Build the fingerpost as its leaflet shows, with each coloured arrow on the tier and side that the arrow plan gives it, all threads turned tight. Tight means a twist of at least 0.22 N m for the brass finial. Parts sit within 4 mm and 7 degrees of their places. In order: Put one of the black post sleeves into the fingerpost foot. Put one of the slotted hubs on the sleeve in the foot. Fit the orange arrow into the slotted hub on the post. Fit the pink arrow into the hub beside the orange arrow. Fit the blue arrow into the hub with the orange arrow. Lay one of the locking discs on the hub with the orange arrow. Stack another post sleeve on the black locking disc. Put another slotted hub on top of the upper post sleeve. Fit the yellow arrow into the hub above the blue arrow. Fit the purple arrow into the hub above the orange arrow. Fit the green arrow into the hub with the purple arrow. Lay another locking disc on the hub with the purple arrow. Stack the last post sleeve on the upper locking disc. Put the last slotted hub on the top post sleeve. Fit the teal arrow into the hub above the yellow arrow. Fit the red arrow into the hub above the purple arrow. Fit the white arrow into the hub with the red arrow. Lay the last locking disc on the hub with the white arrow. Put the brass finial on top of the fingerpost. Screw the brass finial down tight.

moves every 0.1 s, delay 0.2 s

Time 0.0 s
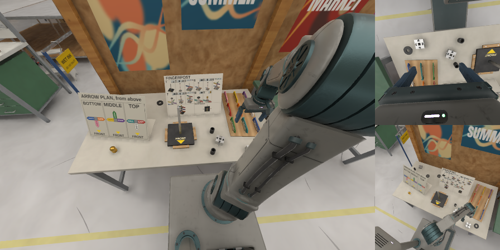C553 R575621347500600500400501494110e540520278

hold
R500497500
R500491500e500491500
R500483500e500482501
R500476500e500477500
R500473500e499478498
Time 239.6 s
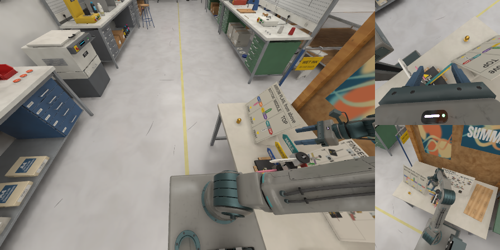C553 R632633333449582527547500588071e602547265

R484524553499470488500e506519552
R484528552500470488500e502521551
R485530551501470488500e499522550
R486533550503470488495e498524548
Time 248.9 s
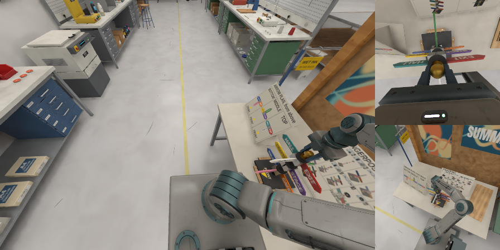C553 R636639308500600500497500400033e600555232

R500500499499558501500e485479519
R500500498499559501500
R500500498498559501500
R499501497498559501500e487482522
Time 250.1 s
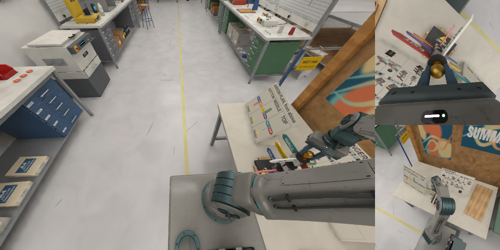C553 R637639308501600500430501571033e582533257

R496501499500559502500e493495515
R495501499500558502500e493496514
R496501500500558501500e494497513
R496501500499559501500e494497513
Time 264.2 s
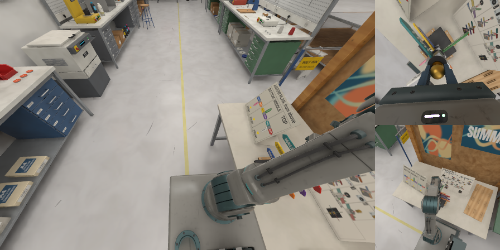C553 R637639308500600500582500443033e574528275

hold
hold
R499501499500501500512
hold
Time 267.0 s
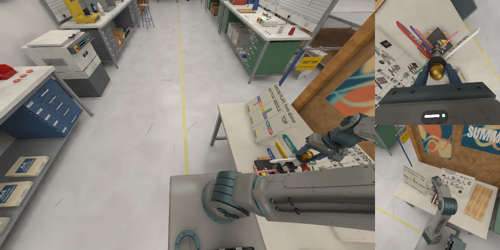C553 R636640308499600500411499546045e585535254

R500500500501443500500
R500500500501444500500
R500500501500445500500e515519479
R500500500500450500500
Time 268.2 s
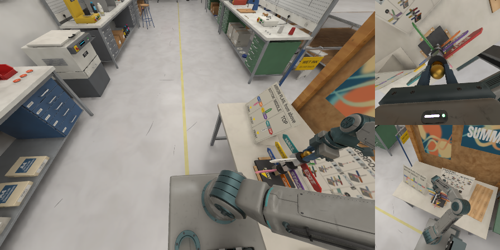C553 R637639308499600500447500415033e596548237

R499500499499555500500
R498500499499558501500e485482521
R498500499499558501500
R498500498499558501500
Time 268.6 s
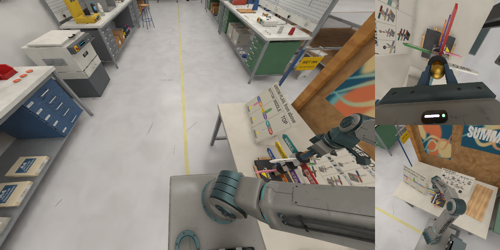C553 R637639308500600501410500457033e591542243

R498501498499558501500e488487521
R498501498499558502500
R498501498499559502500
R498501499499559502500e490492518
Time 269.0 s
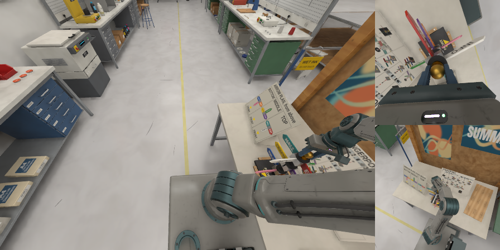C553 R637640308501600501411500545033e586536252

R498501499499558501500
R498501499499558501500e492494516
R498501499499558501500
R498501499499558501500e492495514
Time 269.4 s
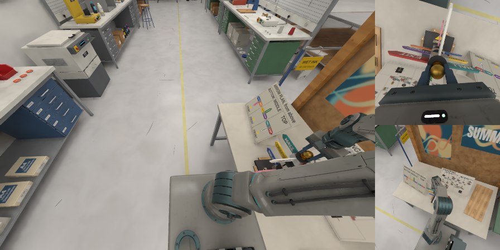C553 R637639308500600500463500593033e582532260

R498501499499559500500
R498501499498559501500
R497501499498558501500e495497513
R498501500498558501500
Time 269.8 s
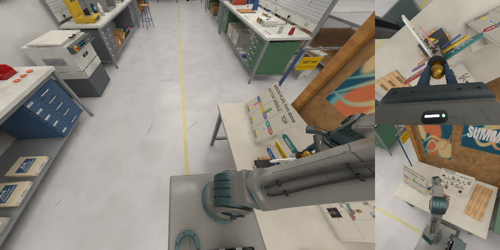C553 R637639308500600501552499585033e579530266

R498501500499558501500
R498501500499558501500e496499510
R498501500499558501500
R498501500499559501500
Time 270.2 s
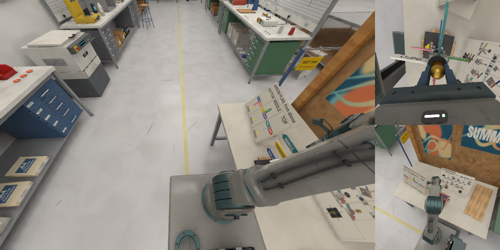C553 R637640308500600500598500520033e576529271

R498501500499558501500
R498501499499552501500e498500507
R499501499500543501500
R499501499500527500500
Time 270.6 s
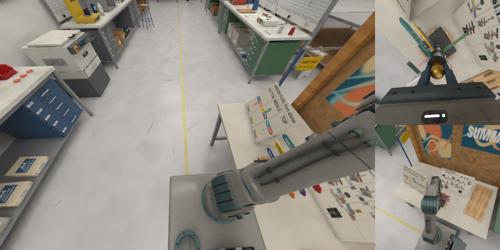C553 R637639308500600500587500451033e574529275

hold
hold
hold
R499501499500501500512
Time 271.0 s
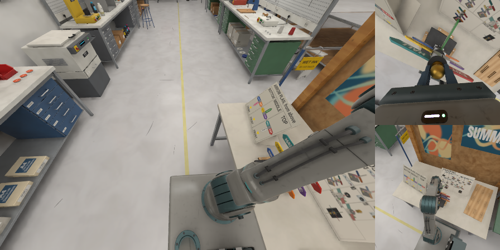C553 R637639308500600500561500421033e574528277

hold
R500500500500501500500
hold
R500499500500491500500
R500499500500474500500
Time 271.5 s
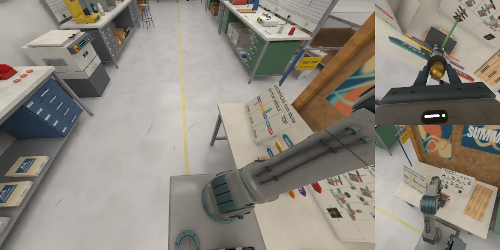C553 R636640308500600500560500420045e574528277

R500500500501458500500
R500500500501448500500e505501490
R500500500501442500500
R500500500501440500500
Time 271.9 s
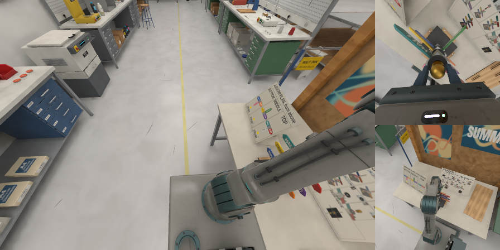C553 R636640308500600500583500445045e574529276

R500500501501440500500e506502488
R500500500501440500500
R500500499501440500500
R500500500501440500500e506503487
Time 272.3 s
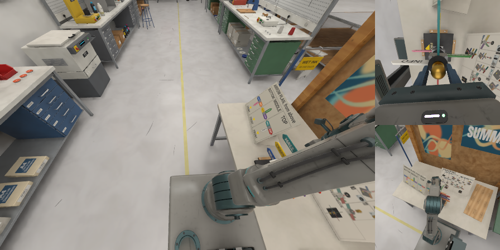C553 R636640308500600500599500516045e576529271

R500500501500440500500
R500500500500441500500e507504485
R500500500501441500500
R500500500501440500500
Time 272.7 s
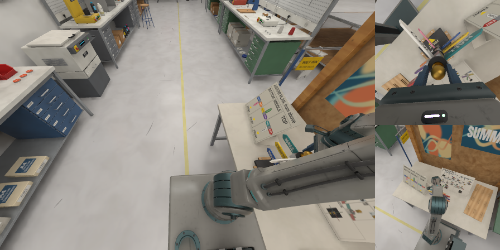C553 R637640308500600500542500591045e579530266

R500500500501440500500e509506482
R500500500501440500500
R500500499501440500500e511509480
R500500500501440500500
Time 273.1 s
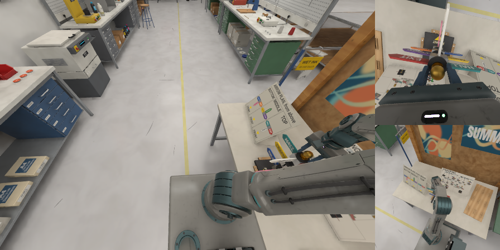C553 R636640308500600500458500591045e582532259

R500500500501440499500e512512479
R500500500501440499500
R499500500501440500500e514516477
R499500501500441500500
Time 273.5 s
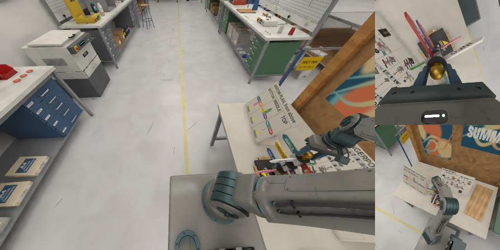C553 R637640308500600500403499526045e587537251

R500500500501441500500e516519478
R500500500501440499500
R500500500501444499500e516522479
R500500500500450500500
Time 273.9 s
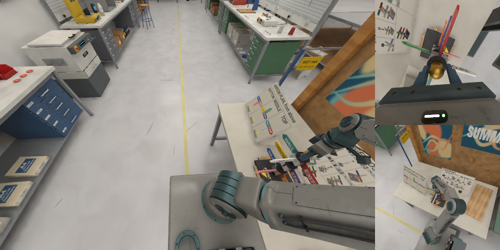C553 R636640308499600500418499443045e593543242

R500500500500464500484
R500500500500483500500
hold
R499500499500500500500
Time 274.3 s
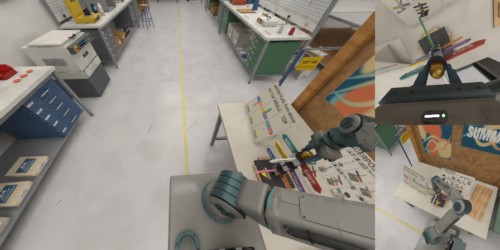C553 R636640308499600500474500403043e598551235

R499500499500509500500
R499500499500525500493
R499500499500540500504e490485512
R499500499499550500500
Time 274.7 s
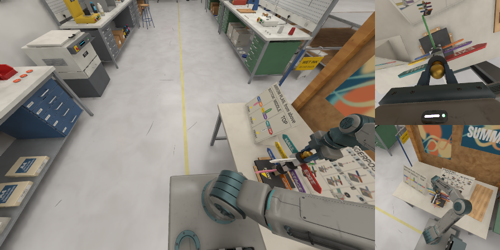C553 R637640308500600500474500403033e598551235

R499500499499555501500
R499500499499557501500e485481520
R499500498499557501500
R499500498498557501500
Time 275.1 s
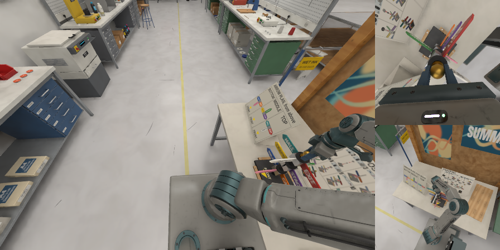C553 R637640308500600501421500439033e593544241

R498501498498557501500e488486521
R498501498499557501500
R498501498499557501500
R498501498499558501500e489491519
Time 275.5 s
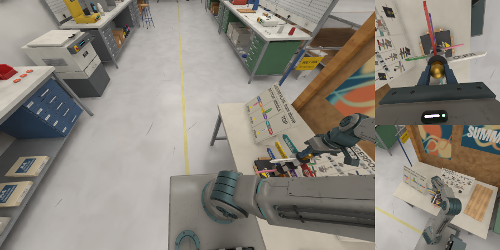C553 R637640308500600500401500515033e587537249

R497501498499558501500
R497501498499557501500
R497501498499557501500e492493516
R497501499499557501500
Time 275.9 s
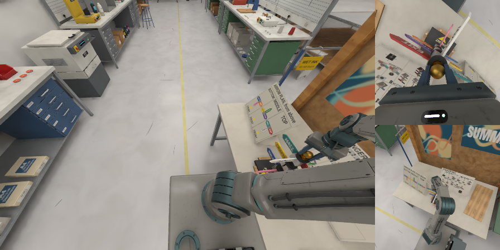C553 R637640308500600500443500582033e583533258

R497501499499557501500
R497501499499557501500e493496514
R497501499499557501500
R497501500499557501500
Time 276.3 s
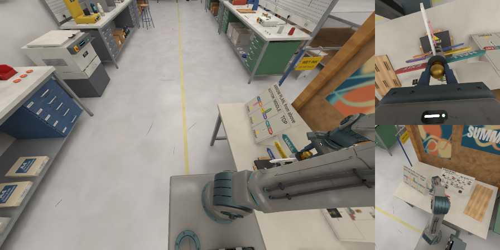C553 R637640308500600501519499598033e580531264

R497501500498554501500e495498511
R497501500498548501500
R497501500499541501500
R498501500500536501500
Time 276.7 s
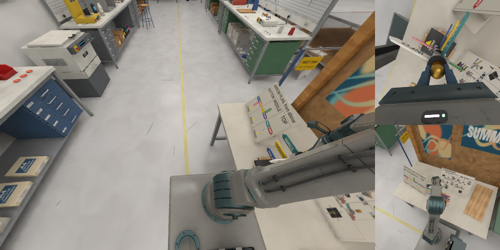C553 R637640308501600501583499555033e577529269

R498501500500533501500
R498501500499533501500
R498501500499533501500e499500504
R498501500500533501500
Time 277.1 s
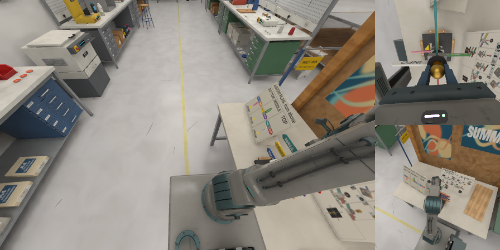C553 R637640308501600500600499506033e576529273

R498501500500533501500
R499501500500533501500
R499501500500526500500
R499501500500514500500
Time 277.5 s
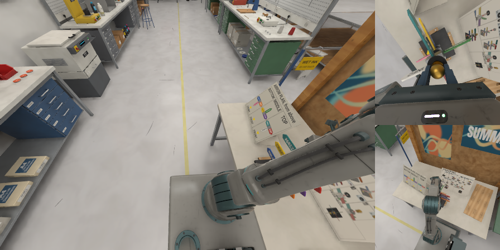C553 R637640308500600500593500462034e575529275

R499501500500506500500
hold
hold
R499501500500502500537
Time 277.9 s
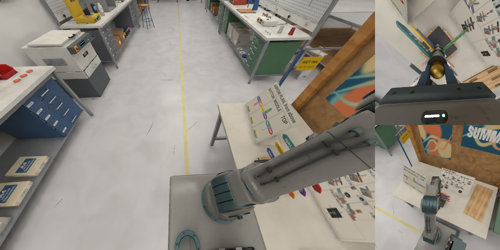C553 R637640308500600500582500443033e574529276

hold
hold
hold
R501489500
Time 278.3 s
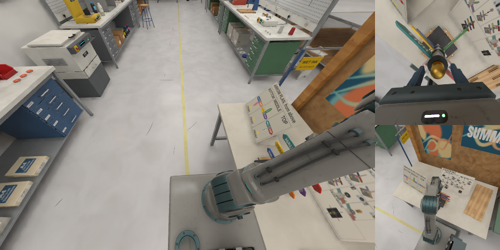C553 R636640308500600500582500442066e574529276

R501472500
R496460498500500500503
R489456494
R479461488500500500510
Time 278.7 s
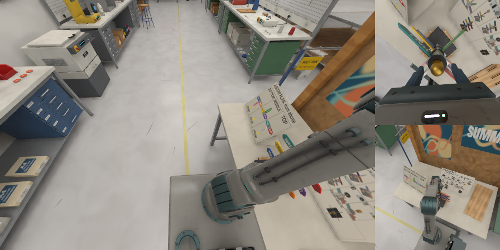C553 R637635308500600500581500442070e571527275

R467471481
R461480478500500500507
R462485480
R473490486
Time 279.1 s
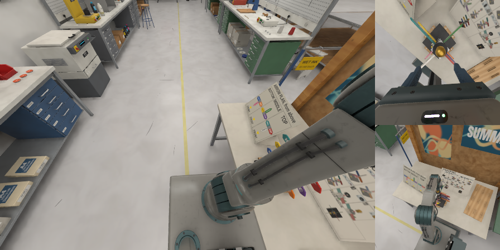C553 R630620304500600500581500442083e555522272

R488496493
R498500498
hold
hold
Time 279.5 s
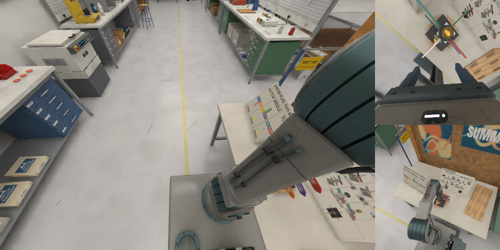C553 R617615297501600501581500442090e542520270

hold
hold
hold
hold
